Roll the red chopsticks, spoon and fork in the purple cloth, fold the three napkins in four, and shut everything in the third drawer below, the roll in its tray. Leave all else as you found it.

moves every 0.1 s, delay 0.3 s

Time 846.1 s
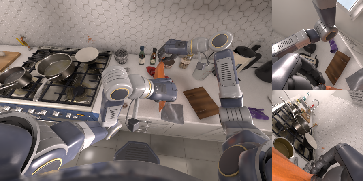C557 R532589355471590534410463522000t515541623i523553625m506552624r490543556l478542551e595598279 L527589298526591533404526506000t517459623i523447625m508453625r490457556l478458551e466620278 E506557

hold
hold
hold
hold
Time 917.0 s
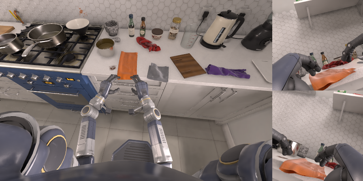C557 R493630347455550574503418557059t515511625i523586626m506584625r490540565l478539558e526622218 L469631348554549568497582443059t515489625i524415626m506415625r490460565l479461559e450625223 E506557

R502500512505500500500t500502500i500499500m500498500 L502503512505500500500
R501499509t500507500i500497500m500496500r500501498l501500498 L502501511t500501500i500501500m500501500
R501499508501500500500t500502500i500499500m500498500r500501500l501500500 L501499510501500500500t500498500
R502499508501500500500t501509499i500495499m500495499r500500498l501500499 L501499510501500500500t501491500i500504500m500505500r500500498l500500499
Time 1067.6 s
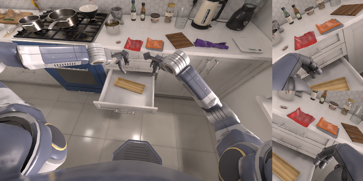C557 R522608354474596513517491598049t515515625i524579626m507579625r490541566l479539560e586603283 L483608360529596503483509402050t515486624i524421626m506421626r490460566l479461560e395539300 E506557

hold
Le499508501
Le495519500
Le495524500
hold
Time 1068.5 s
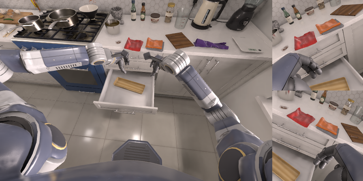C557 R522608354474596513517491598049t515515625i524579626m507579625r490541566l479539560e586603283 L483608360529596504483509402050t515486624i524421626m506421626r490460566l479461560e393546299 E506557

B505493500
B509486500
B513481500
B517476500
B521470500
B524465500
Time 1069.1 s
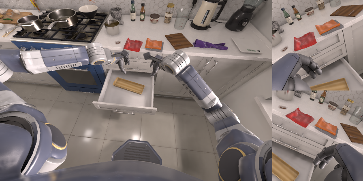C557 R522608354474596513517491598049t515515625i524579626m507579625r490541566l479539560e588603283 L483608361529596504483509402050t515486624i524421626m506421626r490460566l479461560e395546300 E506557

B527461500
B530457500
B532453500
B534450500
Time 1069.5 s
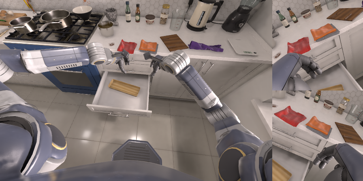C557 R522608354474596513517491598049t515515625i524579626m507579625r490541566l479539560e587603283 L483608361529596504483509402050t515486624i524421626m506421626r490460566l479461560e394546300 E506557

B536448499
B539445499
B540443500
B541441500
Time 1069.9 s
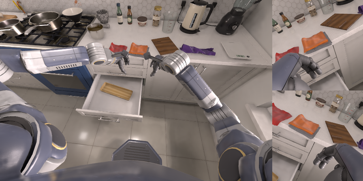C557 R522608354474596513517491598049t515515625i524579626m507579625r490541566l479539560e590603284 L483608360529596504483509402050t515486624i524421626m506421626r490460566l479461560e397546301 E506557

B541441500
B541441500
B541441500
B540441500
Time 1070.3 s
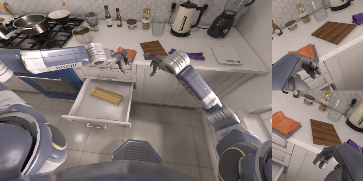C557 R522608354474596513517491598049t515515625i524579626m507579625r490541566l479539560e586603283 L483608360529596503483509402050t515486624i524421626m506421626r490460566l479461560e393546299 E506557

B539443500
B538445500
B536448499
B534451500
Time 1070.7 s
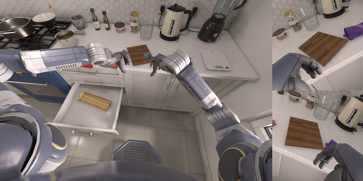C557 R522608354474596513517491598049t515515625i524579626m507579625r490541566l479539560e589603284 L483608360529596503483509402050t515486624i524421626m506421626r490460566l479461560e396546301 E506557

B532454500
B529458500
B526462500
B523467500
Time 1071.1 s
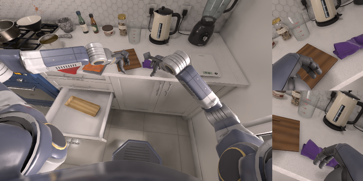C557 R522608354474596513517491598049t515515625i524579626m507579625r490541566l479539560e586603282 L483608360529596503483509402050t515486624i524421626m506421626r490460566l479461560e393546299 E506557

B520472500
B516477500
B512483500
B508488500
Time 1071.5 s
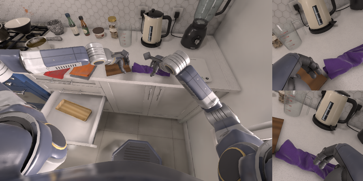C557 R522608354474596513517491598049t515515625i524579626m507579625r490541566l479539560e586603282 L483608360529596503483509402050t515486624i524421626m506421626r490460566l479461560e392546299 E506557

B504494500
hold
hold
hold
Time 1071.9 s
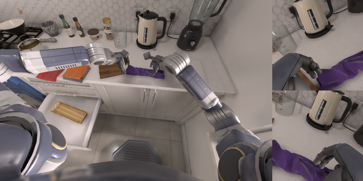C557 R522608354474596513517491598049t515515625i524579626m507579625r490541566l479539560e586603282 L483608360529596503483509402050t515486624i524421626m506421626r490460566l479461560e392546299 E506557

hold
hold
hold
hold
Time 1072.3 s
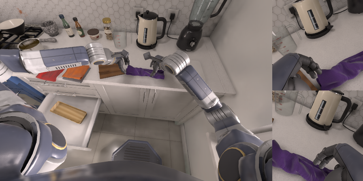C557 R522608354474596513517491598049t515515625i524579626m507579625r490541566l479539560e587603283 L483608360529596504483509402050t515486624i524421626m506421626r490460566l479461560e394546300 E506557

hold
hold
Lt500503501i499496501m500504498
Lt500511501i497487501m499521487
Lt500519500i495479499m499533468
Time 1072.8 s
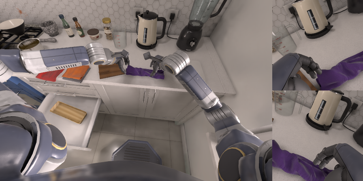C557 R522608354474596513517491598049t515515625i524579626m507579625r490541566l479539560e586603283 L483608360529596504483509402050t515486624i524421626m506421626r490460566l479461560e393546299 E506557

Lt500522498i494479497m500527459
Li494487497m501514468
Lt500508498m501503481
hold
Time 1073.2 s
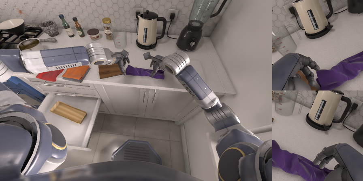C557 R522608354474596513517491598049t515515625i524579626m507579625r490541566l479539560e586603283 L483608360529596504483509402059t515500625i520403626m505450602r490460566l479461560e393546299 E506557

Lm500500496
hold
hold
hold
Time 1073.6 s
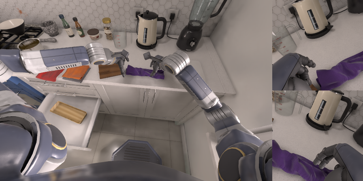C557 R522608354474596513517491598049t515515625i524579626m507579625r490541566l479539560e586603283 L483608360529596504483509402071t515512623i515395624m506457575r490460566l479461560e393546299 E506557

hold
Rt500496501i499505501m499495498
Rt500488501i496514501m498479487
Rt500480500i495521500m499468469
Rt500479498i494520498m500474460
Rt500485497i494512497m501487469
Rt500493498i496505498m501496484
Rm501498493
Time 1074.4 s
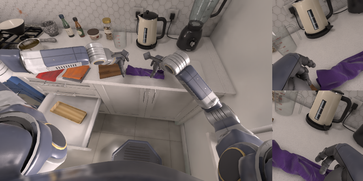C557 R522608354474596513517491598058t515502626i521594627m505557610r490541566l479539560e586603283 L483608360529596504483509402071t515512623i515395624m506457575r490460566l479461560e393546299 E506557

Rm500500495
hold
hold
hold
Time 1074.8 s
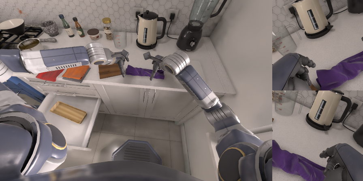C557 R522608354474596513517491598072t515488623i515606624m506543578r490541566l479539560e586603283 L483608360529596504483509402071t515512623i515395624m506457575r490460566l479461560e393546299 E506557

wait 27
R501501501t500502501i500498501 L502501500t500498501i500501501
R501502503t500504501i500496501 L504502502499500500500t500496501i500503501
R501504506499499501500t500508502i500496501m500500499 L507504505t500497501
R502506509498499501500t500504501i500498501 L509506507499499500500t500496501i500502501
R502507511498499501500t500505501i500498500 L510507508498499500500t500495501i500502500m500500499r500500499
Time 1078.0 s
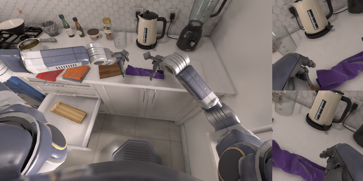C557 R522608354474596513517491598072t515488623i515605624m506544575r490541566l479539560e586603283 L483608361529596504483509402071t515512623i515395624m506457575r490460566l479461560e393546300 E506557

R502508511498499501500t500509502i500492501m500500497r500500497l500500498 L512507509498499500500t500489502i500507502m500500498r500500498l500500498
R502508511498499501500t501500500i500501500m500499500r500499500l500501500 L512508509498499500500t500497501i500502501m500499500r500500499l499500500
R502508511498499501500t500505501i500496501m500499499r500500499l500501499 L511508509498499499500t500489501i500511502m500500498r500500498l500500499
R502508512t500495499i500502499m500500502r500500501l500500501 L511507509498499499500t500502499i500498499m500500501r500500501l500500501
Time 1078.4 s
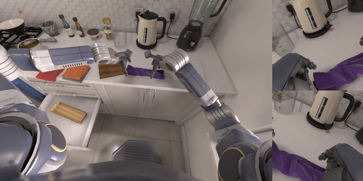C557 R523611358473596511516494599062t515494625i515598626m506544574r490541566l479539560e586603283 L487611364529596501484506402063t515507624i515400626m506457574r490460566l479461560e397548303 E506557

R502508511498499501500t500499499i500499499 L511507509498499500500t500502498i500496498e515503511
R502507510 L511507509498499500500t500505498e516502511
R502506510499499501500 L510506508
R502505507t500499500i500499500 L507505505499499500500i500495498
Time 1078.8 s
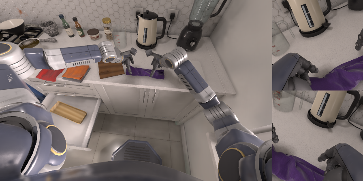C557 R523615364472596507515497599055t515499626i515594627m506543573r490540565l479540559e585602284 L492615368530595498485503401048t515497626i515412628m506457573r490460565l479461559e403551308 E506557

R501502504499500500500t500506501i500491501m500500498r500500499l500500499 L504502503
Rt500501500i500498500m501500500r499500500l501500500 L502500500t500494501i500496499
Rt500508501i500493501m500500498r500500499l500500499 Lt501485502i500506501m500500497r500500498l501500498
Rt500498499i500506499m500500501r500500501l500500501 Lt500501500i499496498m500500501r500500501l501500500
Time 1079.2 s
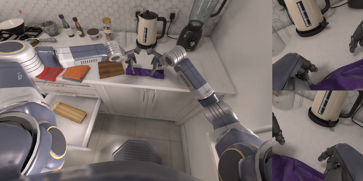C557 R524618368470595504513499599057t515497625i515595626m506544574r490540566l479539560e584601285 L496618372530595496486500401055t515502624i515407627m506457574r490460566l478461559e408552311 E506557

R500500499 L500500499i500494498m500500501r500500501
Rt500494499i500508499 Lt500510499i500492497l500500501
R501501499 L501501499i500494498
R503502498t500496500i500504500 L502502499t500505500i500493498
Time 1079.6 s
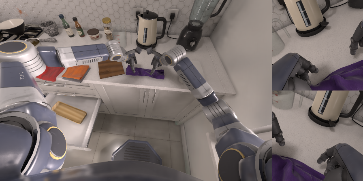C557 R524618368470595504513500599049t516502626i515589626m506544573r490540565l479539559e584601286 L496618372530595496487500401045t516493625i515411628m506457573r490460565l479461558e408553312 E506557

R505504497 L504503498t500503500
R506505497t500496500i500503500 L505505498500501500500t500504500i500492498
R507505498501501500500 L506505498t500502500
R506505498 L505505498
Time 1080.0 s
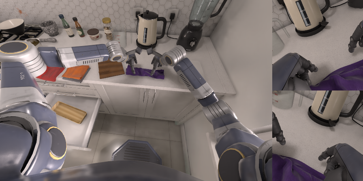C557 R525619368470595504513500599060t515496625i515598625m506544574r490540566l479539560e584601285 L497619372530595496487500401058t515504624i515407627m506457574r490460566l479461560e409553312 E506557

R504506498e503501496 L504506498
R503507498 L503507498
R502508498 L502508499
R501509499 L501508499
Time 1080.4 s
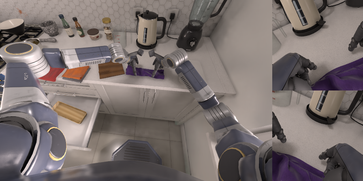C557 R527621368470595505514500599065t515492624i515601625m506544574r490540566l479539560e585603283 L499621372530595496486500401064t515508624i515401626m506457574r490460566l479461560e410555313 E506557

R500509499 L500508499
R500509499 L500509499
R500507499 L500507499e502502501
R500504499 L500505499
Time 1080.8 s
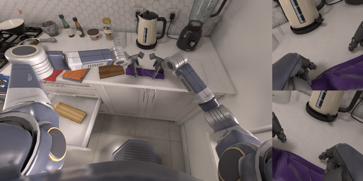C557 R528625368470595505514499599065t515492624i515601625m506544574r490540566l479539560e586605281 L500625372530595496486500401064t515508624i515400626m506457574r490460566l479461560e411558314 E506557

R500502499
hold
hold
hold
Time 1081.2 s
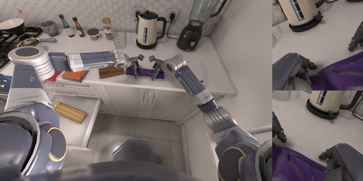C557 R528628368470595505514500599065t515492624i515601625m506544574r490540566l479539560e585606280 L500628372530595496486500401064t515508624i515400626m506457574r490460566l479461560e412559314 E506557

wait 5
Rt500502500i500499500 Lt500498500i499500500
Rt500507502i500494502m500500499r500500498l500500498 L500499498t500494501i500504501m500500498r500500498l500500499
R500499498t500502500i500499500m500499500r500500499l500500499 Lt500499500i500499500m501500500r500500499l501500500
Rt500506501i500495501m500500499 Lt500496501i500504501m500500499r500500499l500500499
Rt500499500i499500500m500500501r500500501 Lt500501500i500498500m500500501r500500501l500500501
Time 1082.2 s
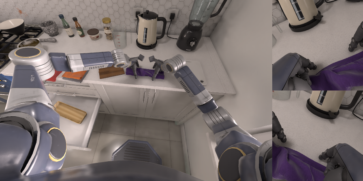C557 R528628368470595505514499599063t515494625i515600625m506544574r490540566l479539560e585606280 L500628372530595496486500401063t515506625i515401626m506457574r490460566l479461560e412559314 E506557

Rt500498499i500502499l501500501 Lt500496501i500503501m500500499r500500499l500500499
Ri500503499 L500499499t500492501i500506501m500500497r500500497l500500498
Lt500490501i500509502l501500497
Rt499500500i500499500 Lt500505499i500497499m500500502r500500502l500500501
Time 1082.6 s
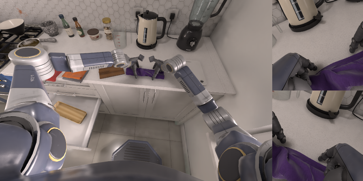C557 R528628367470595505514499599058t515497625i515597626m506544574r490540566l478539559e585606279 L500628371530595496486500401059t515503625i515403626m506457574r490460566l479461559e412559314 E506557

R500499499500500501500t499506501i500493501m500500498r500500499l500500499 Lt500504499i500497499m500500502r500500502
Rt499501500i500498500m500500499r499500500l499500500 Lt500505498i500493498m500500503r500500503
Rt500505501i500497501r500500499l500500499 Lt500500499i500495498l500500501
Rt500500499i500500499m500500501r500500501l500500501 Lt500499499
